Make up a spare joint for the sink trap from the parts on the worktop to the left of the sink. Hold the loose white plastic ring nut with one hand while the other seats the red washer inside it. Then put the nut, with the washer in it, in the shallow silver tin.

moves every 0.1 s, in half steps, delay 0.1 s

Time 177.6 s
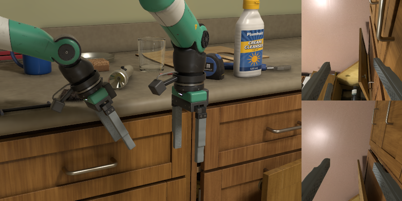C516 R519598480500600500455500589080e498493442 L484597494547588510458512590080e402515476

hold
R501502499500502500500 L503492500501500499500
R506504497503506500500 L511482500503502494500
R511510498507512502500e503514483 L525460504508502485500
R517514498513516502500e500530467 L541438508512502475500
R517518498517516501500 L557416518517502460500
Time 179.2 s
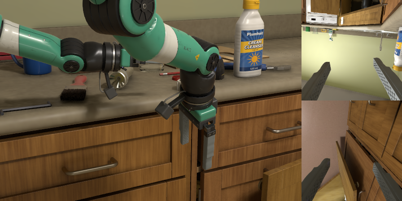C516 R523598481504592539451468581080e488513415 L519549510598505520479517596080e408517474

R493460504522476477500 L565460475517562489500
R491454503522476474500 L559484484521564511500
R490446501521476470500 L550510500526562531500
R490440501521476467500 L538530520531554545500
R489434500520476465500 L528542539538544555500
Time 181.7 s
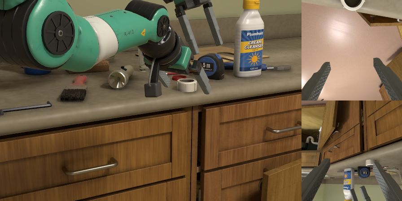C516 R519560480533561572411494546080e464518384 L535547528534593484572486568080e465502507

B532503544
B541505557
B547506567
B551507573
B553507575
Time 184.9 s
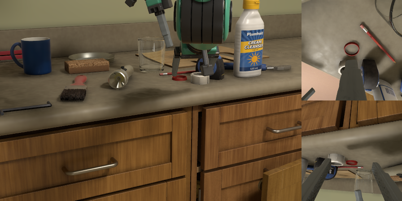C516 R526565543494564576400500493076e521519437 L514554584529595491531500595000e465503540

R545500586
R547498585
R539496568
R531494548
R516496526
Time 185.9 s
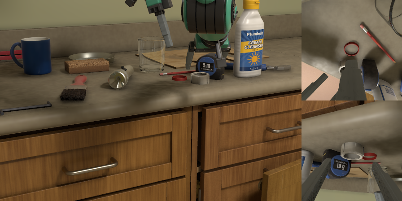C516 R536565561494564576400500493076e525517456 L514554584529595491531500595000e465503540

R498526530
R497536541
R497542547
R497542547
R497534538
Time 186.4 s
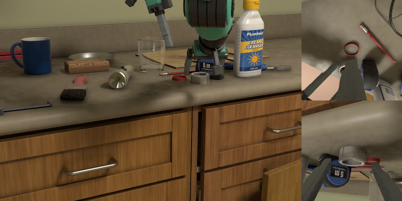C516 R535572569494564576400500493076e527516463 L514554584529595491531500595000e465503540

R499526525
R500516514
hold
R500502503
hold
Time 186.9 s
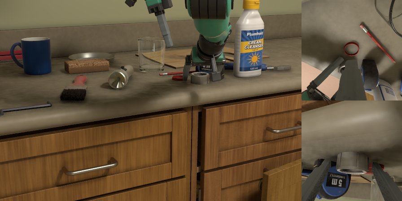C516 R535576573494564576400500493076e528512471 L514554584529595491531500595000e465503540

R500500500500500500460
R500500500500500500460
R500500500500500500460
R500500500500500500460
R500500500500500500490
R500500500500500500490
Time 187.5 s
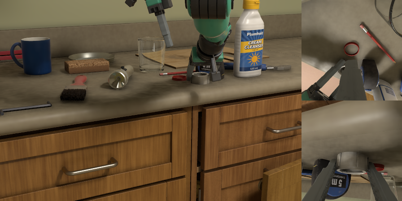C516 R535576573494564576400500493055e528512471 L514554584529595491531500595000e465503540

R500500500500500500490
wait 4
R500492500 L501502501
R496482501500498500500 L503504500
R486468502500490500500 L504508499
R473458503499480499500 L504512499
R460454504497470500500 L504518499
R452456504500466500500 L506520497
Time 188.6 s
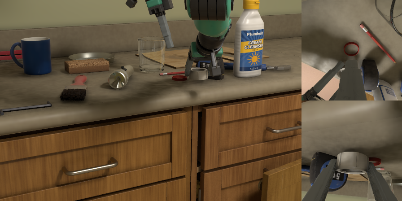C516 R533572573491565576401500488055e528513470 L515555584529595491531500595000e465503540

R455466501501468501500 L506520497
R463476502501474501500 L507520499
R479486501501484501500 L506520497
R490494501 L507516499
L503512497
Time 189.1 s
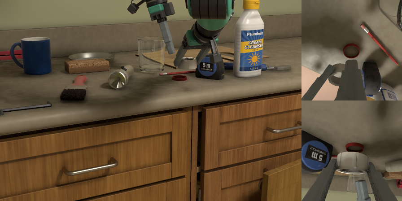C516 R525565574475565572405500468055e528512471 L516560584529595491531500595000e466503539

L501508499
hold
L500504500
hold
hold
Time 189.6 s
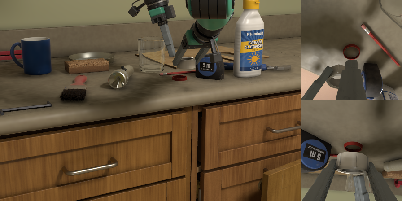C516 R524565574475564572406500467055e528512471 L516562584529595491531500595000e466503539

hold
R497506508
R494514517 L501502499
R488526531499500499500 L501506499
R485532539497500497500 L503510497
R480532540496500493500 L503512500
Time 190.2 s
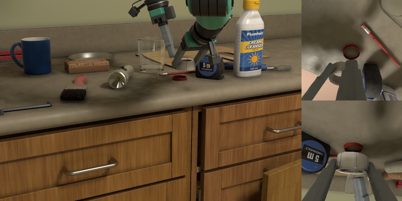C516 R524567576475565572406500467055e528511474 L516562583529595491531500595000e466503539

R482528536495500488500 L503512500
R484522526493500484500 L503512500
R488516519491500478500 L504516499
R491512511491500476500 L506522497
R497508506491500473500 L507528496
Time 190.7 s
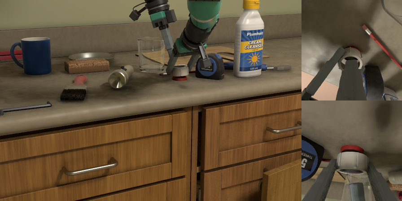C516 R520573583481569569406507467055e526504485 L517565583529595491531500595000e466503539

R500506503494500479500 L510534496
R501502501495500486500 L513540496
L513542496
L512538495
L510532496
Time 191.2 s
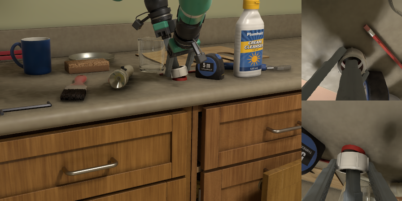C516 R519574584491574566408518466055e523503488 L519572583529595490531500595000e468501540

L509526497500500500500
L507518499
L504510499500500500518
hold
L500502500
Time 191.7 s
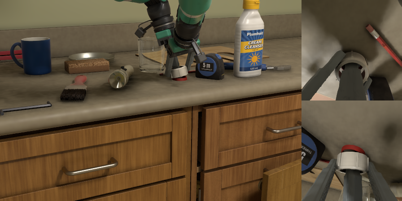C516 R519574584491575566408518466055e523503488 L521578582529595490531500595000e470499541

R500500500501500499500
hold
hold
hold
hold
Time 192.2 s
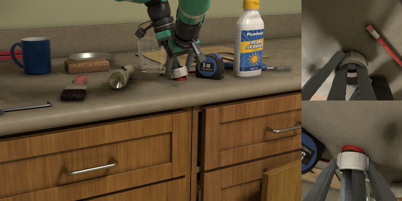C516 R519574584491574566408519466055e523503487 L521578582529595490531500595015e470499541

R501498501499500499500 L500498500
R503496500499500496500 L500494500
R503494500497500494500 L500490500500502500500
R504496499497500494500 L500488500501504499500
R504496499497500494500 L500488500501508499500
R504498499 L499490501503510500500
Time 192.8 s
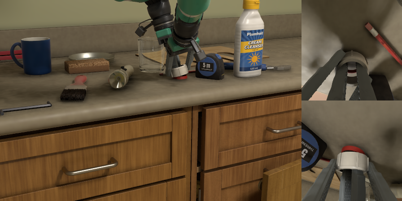C516 R520573584493575565408521466055e523503487 L521576582530595490532499595015e470500541

L499494501504516499500
L499494501504520499500
L497496500506522497500
R504504499 L497496500507522499500
L497496500506518500500
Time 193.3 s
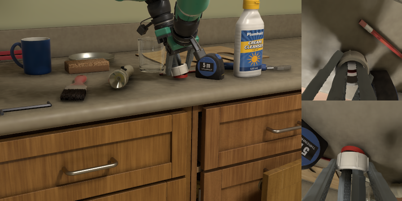C516 R520572584494576565409522466055e522503487 L522575582530595490544496590015e470500541

L497496500503514500500
L497496503501510501500
L496496501500510500500
L496496501501508501500
L496496501503510500500
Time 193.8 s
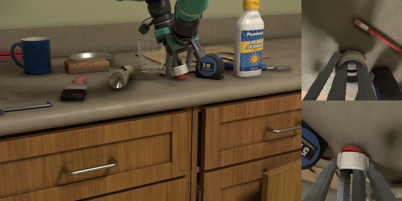C516 R520572584494576565409522466055e522503487 L522575582530595490552493585015e470500541

L497496500503514500500
R504502499 L497496500504518499500
L499496501504522499500
L499498501507522499500
L499498501504518499500
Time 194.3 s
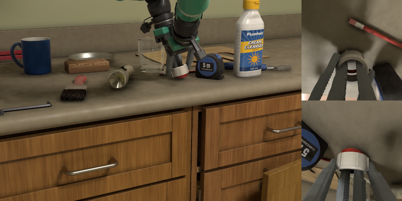C516 R520573584494576565409522466055e523503487 L521575582529595489561490578015e470500541

L499500501504512499500
L499500501503508500500
L499500501503506500500
L499500499501506501500
hold
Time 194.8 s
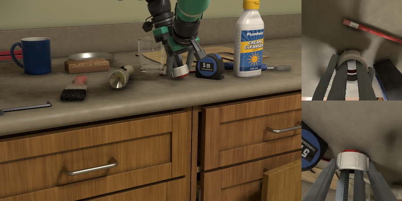C516 R520573584494576565409522466055e523503487 L521574582529595489567487573015e470499541

L497500500500504500500
hold
L499502501
hold
R503498500
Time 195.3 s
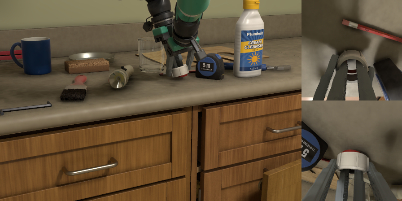C516 R520573584494576565409522466055e523503487 L521574582529595489569487571015e470499542

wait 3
L497500500501498501500
L497500500499494501500
L497498500499492501500
R503500500 L499496501499492501500
L499492501499494501500
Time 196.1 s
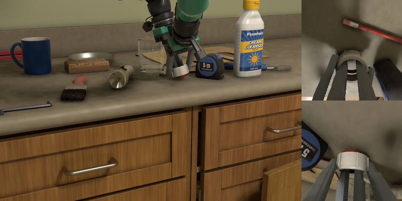C516 R520573584494576565409522466055e523503487 L521574582529595489567488573015e470499541

R504500499 L500490500
R504498499501500504500 L500488500
R504498499503500509500 L499488499497500503500
R503498500505500517500 L500490500494502505500
R500498500508500523500 L499490501490502507500
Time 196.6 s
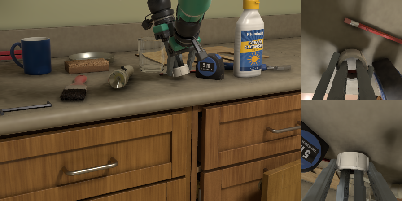C516 R521573584492575565408520466055e523503487 L521572582529595489565489575015e470500541

R499498501510500529500 L500492500490502507500
R497496500510500529500 L500492500490502507500
R497496500510500526500 L500492500490502507500
R499496501509500522500 L500494500491502505500
R500498500505500514500
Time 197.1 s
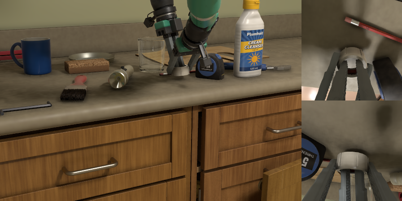C516 R520572584479568570406505467055e527504486 L521571582525595482567497574015e473493547

hold
hold
hold
L500498500
R497496497 L497496497
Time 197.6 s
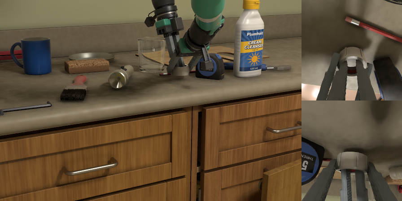C516 R520572584475565571406500467055e528504486 L521570582523595479567500574015e475490549

R493494496 L495494494499498501500
R489490491500498500500 L489490491
R485486487 L486484488
R481480482500498503500 L481480482500498500500
R475476477500498503500 L475476477
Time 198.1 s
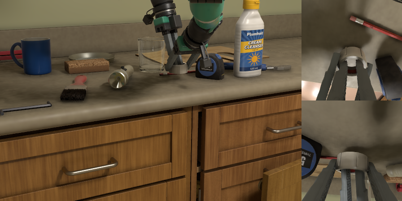C516 R519570582474565571406500466055e528506483 L519568580523595479567500575015e473494546

R471472472500496503500 L471474472499496501500
R469468469 L469470469
R466468463499496501500 L466468463497496503500
R463468461499496501500 L465468459497496503500
R463470458497496503500 L462470456497496503500
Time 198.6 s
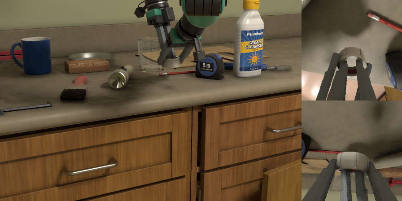C516 R512563575472566570407498464055e524512472 L512561573523595479564501577015e465505537

R466472461500496503500 L467474459497496503500
R473478465500496503500 L473478465
R481486474 L481486474
R488492484499498501500 L488492481499500501500
R493496493
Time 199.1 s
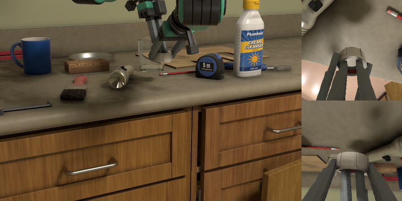C516 R506559568469565569408497462055e523515465 L507557566522595479563503578015e462509531

R497498497
hold
hold
hold
B502505503
B507513508
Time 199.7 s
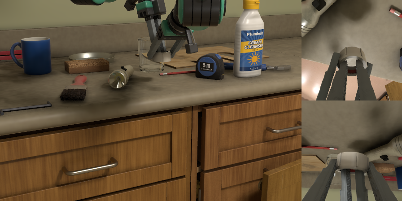C516 R506559567469566568408496462055e523515464 L507557565522595478563503578015e461509531

B513523514
B518532520
B523541525
B527548529
B529554532
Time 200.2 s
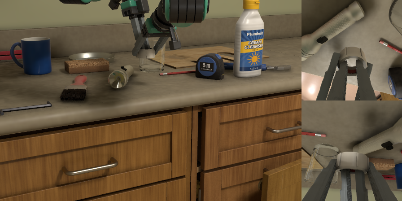C516 R492559584464566566410496456055e517515480 L493557583523595480557503582015e452509543

B531558535
B532561537
B533562538
B533561538
B532559537
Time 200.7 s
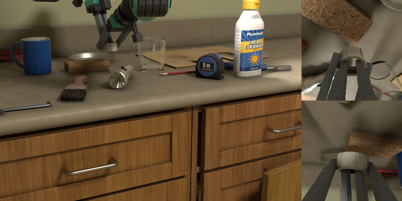C516 R460559616456566561417496444055e499515515 L462557614525595483546503589015e427509569

B530555534
L499500499 B527550531
B524544527
B520536522
B516527517
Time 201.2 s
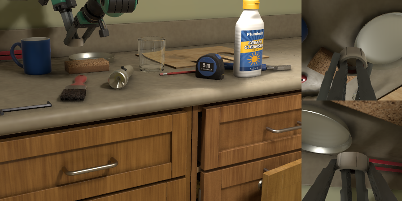C516 R430558640449566556424496435055e480515545 L432557638527595486536503593015e401509590

B510518511
B505509505
hold
hold
hold
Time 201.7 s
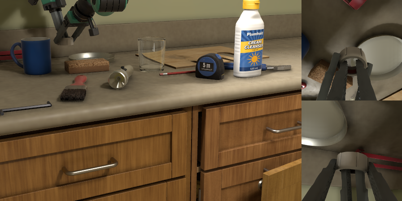C516 R423559645448566554426496433055e473515554 L424557644528595487533503594015e393509596

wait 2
R506504503 L506504503
R512508508500498497500 L512510508500498497500
R526516516502496496500 L526516516502496496500
R539522524502492496500 L539522524502492496500
R553530533503492497500 L553528533503492497500
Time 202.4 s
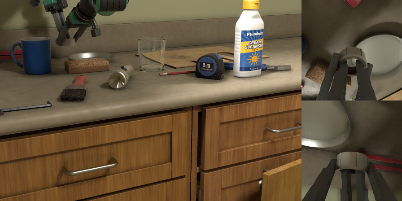C516 R425560646448566554426497432055e473515555 L426558645529595487533503595015e394509596

R562532538503492497500 L564532539503490497500
R565532540503492497500 L565532540504492499500
R561528539503492500500 L562528540503492500500
R551522534 L551522534503494500500
R540518525 L539516527503496500500
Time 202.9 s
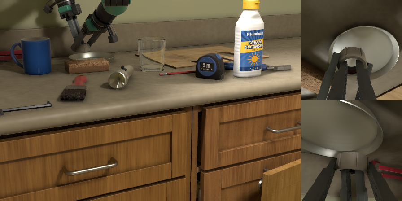C516 R437566654445566552431500428055e477512563 L438565653530595491527501596015e399504603

R526512516501498499500 L526510516
R515508510 L515506510503498500500
hold
hold
hold
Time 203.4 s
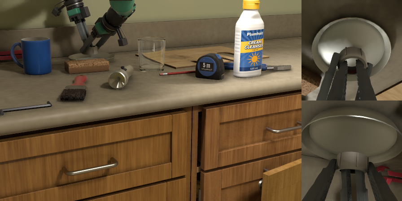C516 R442569658445565551432500427055e479509569 L444567657530595493525500597015e403500606

R500502500 L500502500
R500506500 L500506500
R500512500 L500514500
R500518500 L500520500
R500522500 L500524500
